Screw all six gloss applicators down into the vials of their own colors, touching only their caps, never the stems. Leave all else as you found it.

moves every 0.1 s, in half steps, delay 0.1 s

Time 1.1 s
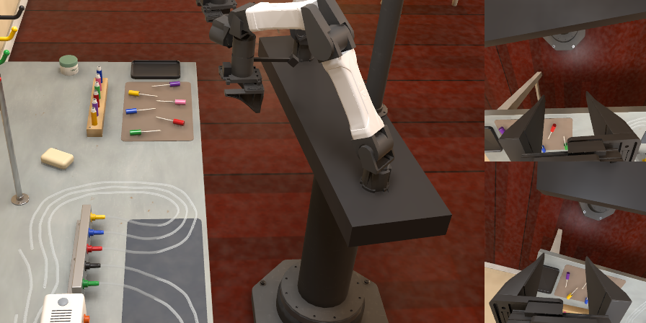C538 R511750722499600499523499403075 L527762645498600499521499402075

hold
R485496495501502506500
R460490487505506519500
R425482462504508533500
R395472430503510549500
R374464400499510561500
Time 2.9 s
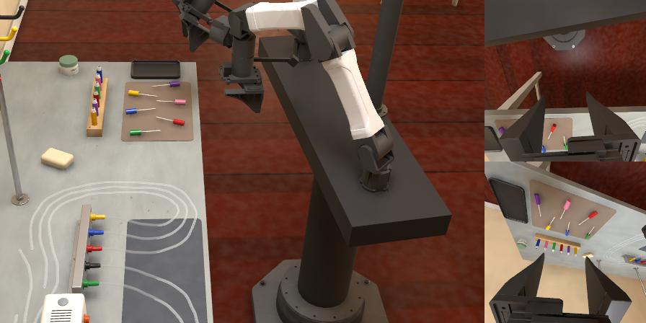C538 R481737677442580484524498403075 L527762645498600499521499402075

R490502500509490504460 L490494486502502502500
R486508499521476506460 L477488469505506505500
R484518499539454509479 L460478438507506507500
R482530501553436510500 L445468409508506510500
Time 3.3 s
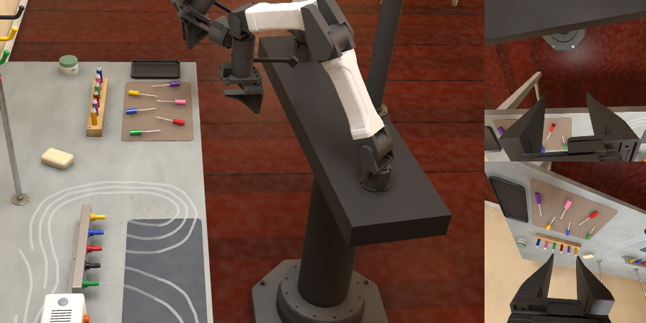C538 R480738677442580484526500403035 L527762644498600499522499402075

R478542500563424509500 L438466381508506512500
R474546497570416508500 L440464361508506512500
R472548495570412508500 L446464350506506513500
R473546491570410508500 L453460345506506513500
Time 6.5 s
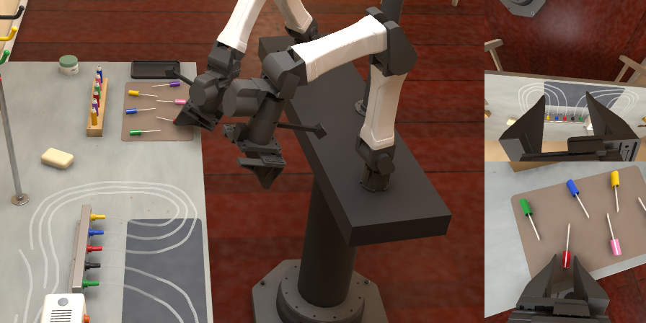C538 R476785654457590512535504594032 L527741544474596492535501406075

hold
R496502497
hold
R496500499502498502480
hold
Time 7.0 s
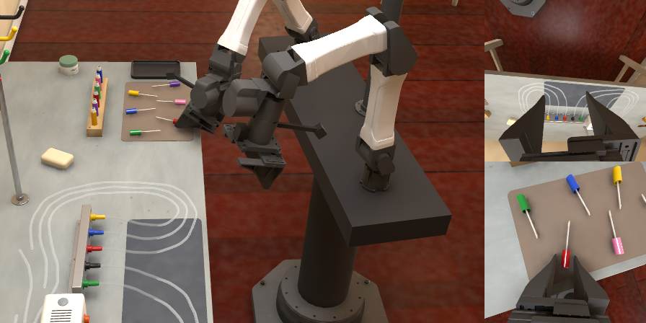C538 R477786654457590512535504594032 L527741544474596492535501406075

hold
R498500500502498502496
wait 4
R501480504502500500500
R503460507500502498500
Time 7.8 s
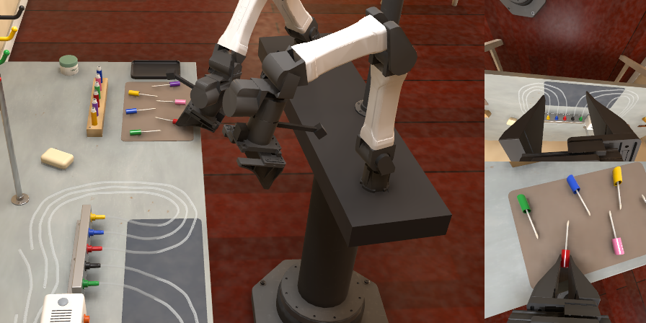C538 R477786654457589512534504594014 L527741544474596492535501406075

R499446506492512499500
R491444504480524498500
R476452500461542501500
R462458499444558504500
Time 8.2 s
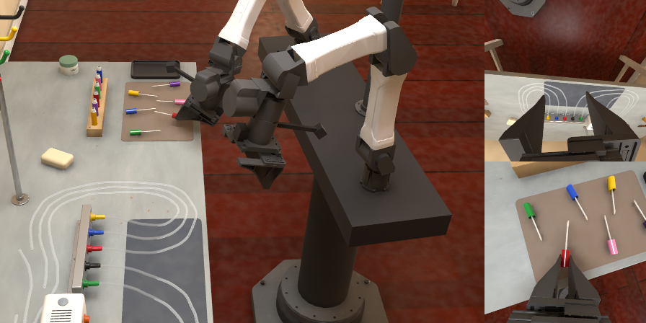C538 R476780654456589510537507593014 L527741544474596492535501406075

R450460495432570506500
R444460494426576507500
R439456489420580506500
R435454488418580506500
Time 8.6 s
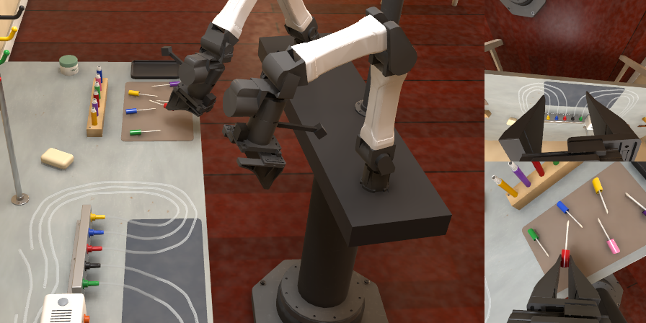C538 R469774655455589501560530574014 L527741544474596492535501406075

R433452486416580503500
R434450484414578503500
R433450486414576501500
R433450488413574501500
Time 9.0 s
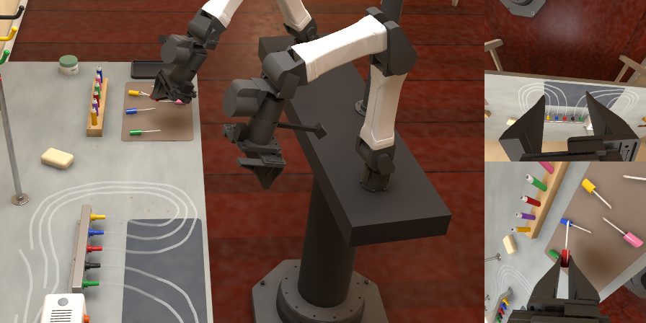C538 R459767656449585487579552533014 L527741544474596492535501406075

R431452488411572500500
R428456485409572498500
R422452484405570497500
R418446483403566499500
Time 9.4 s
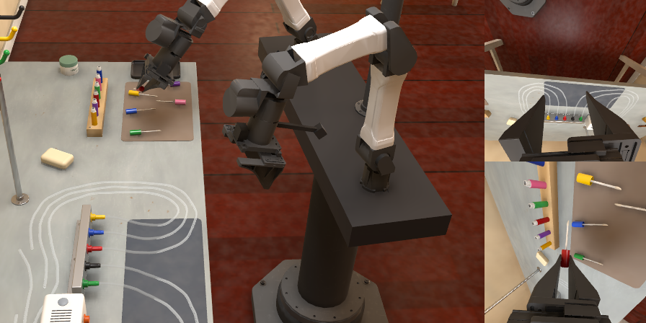C538 R449761657442577475581556485014 L527741544474596492535501406075

R417446485401562496500
R415444489401560496500
R412442492399556496500
R411442496399552498500
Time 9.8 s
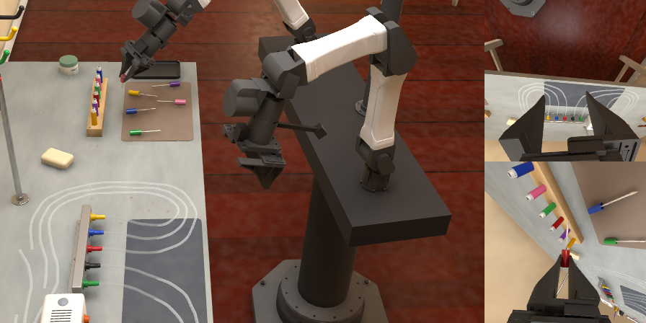C538 R437754658432565465569540440014 L527741544474596492535501406075

R418448504403544499500
R426454507413538499500
R438468503433528500500
R452486497453518502500
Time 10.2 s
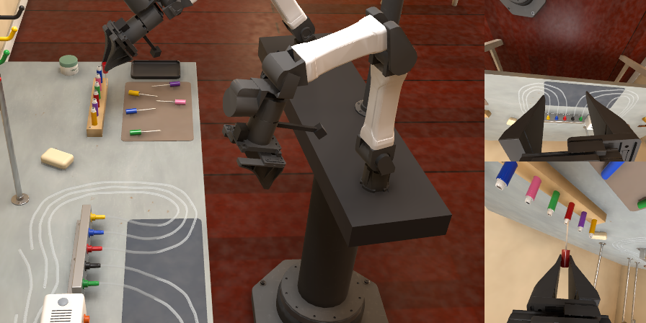C538 R425749662423549459551509414014 L527741544474596492535501406075

R467500490
R480506488486504501500
hold
R491496492
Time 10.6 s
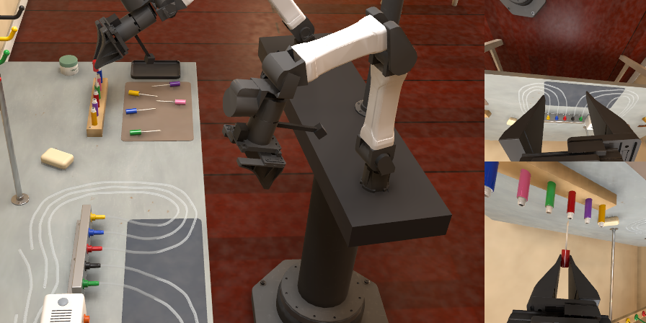C538 R419749662420542458543493410014 L527741544474596492535501406075

hold
hold
R497500493498496502500
R497502491500494502500
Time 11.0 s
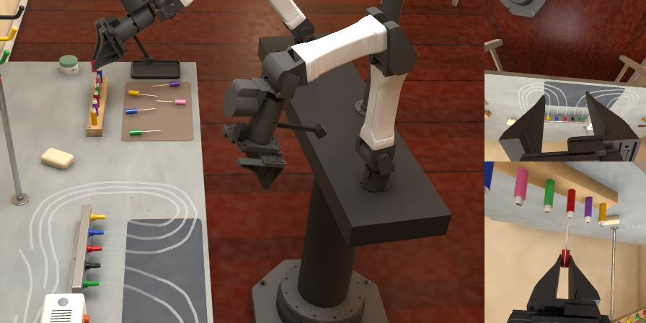C538 R419749662419541458543493410014 L527741544474596492535501406075

R498504489499492504500
R496508491
R496512491
R497516493
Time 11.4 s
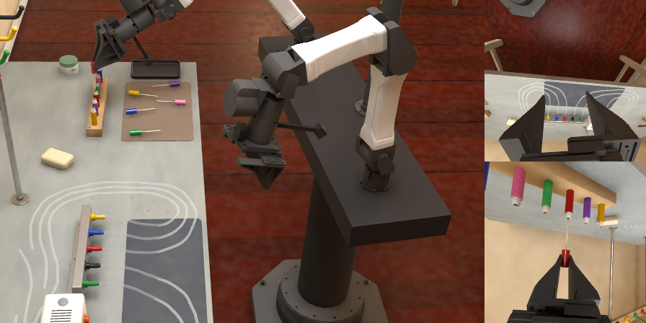C538 R419749661420541456545492411014 L527741544474596492535501406075

R499518496
R500514498502498502500
hold
R498504498
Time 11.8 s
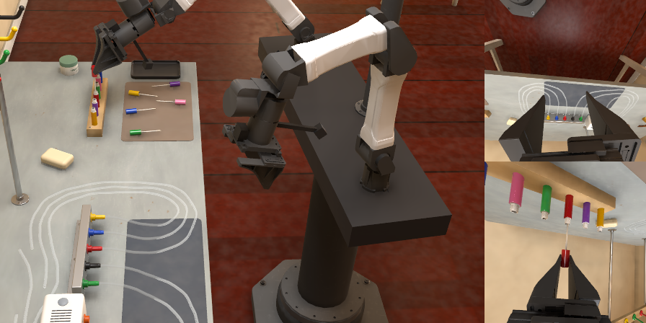C538 R419752661420541456546493411014 L527741544474596492535501406075

hold
R498502498
hold
R498504498
R496508499499500504500
R496520501499502504500
R496534501497504504500
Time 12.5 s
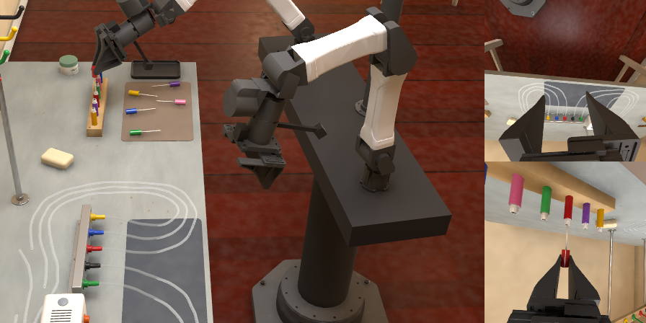C538 R419752661420541456546493411014 L527741544474596492535501406075

R493544503
R493548503
R492546501497504504500
R494542499498504502500
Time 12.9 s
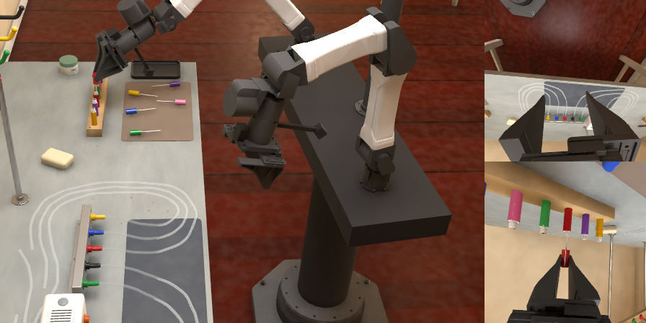C538 R419759661420541456545493411014 L527741544474596492535501406075

R496534501
R496522501
R498514502
hold
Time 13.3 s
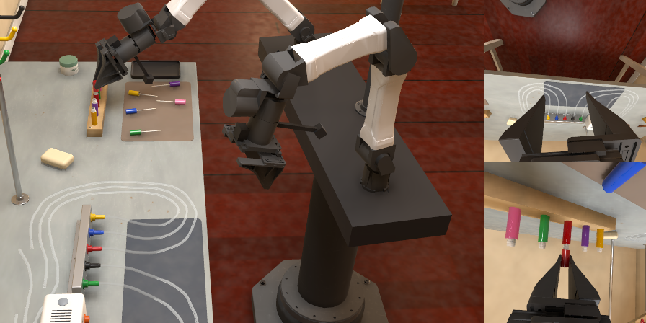C538 R419764661420541457544493411014 L527741544474596492535501406075

R500508502500502498500
hold
hold
R496512499505502497510
R493518495507502495506
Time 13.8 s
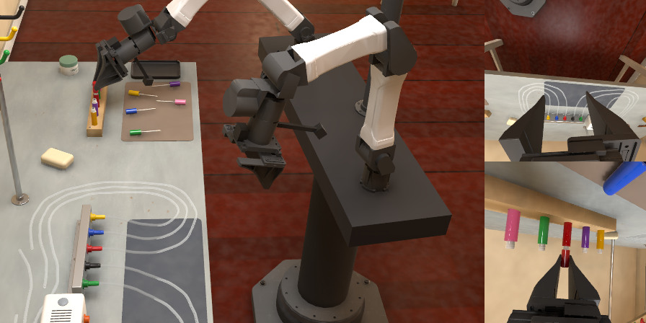C538 R419765661419540457544493411014 L527741544474596492535501406075

R488518490
R489516484
R498506477502504498500
R508494469498502502500
